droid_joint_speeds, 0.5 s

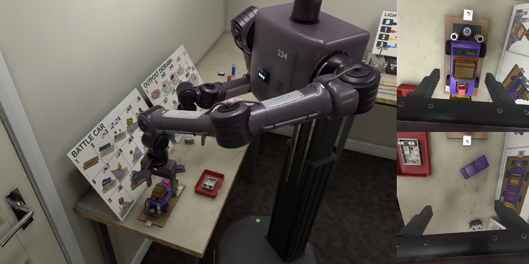R joints -26 12 -8 132 29 -105 117, 304 -236 122, 0 0 -100, 75 -66 0, 110. L joints 79 -11 -111 56 -69 1 21, 476 -88 86, -1 1 -100, 67 -74 -1, 80. Torso joints 856. Base. Camera 707 668 946, -35 -70 -62, -89 45 0

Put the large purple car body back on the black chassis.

[0.00, 0.00, 0.00, 0.00, 0.00, -0.01, 0.00, 0.00, 0.26, 0.29, 0.03, 0.62, -0.06, 0.03, 0.28, 0.27, -0.002, 0.000, 0.000, 0.000]
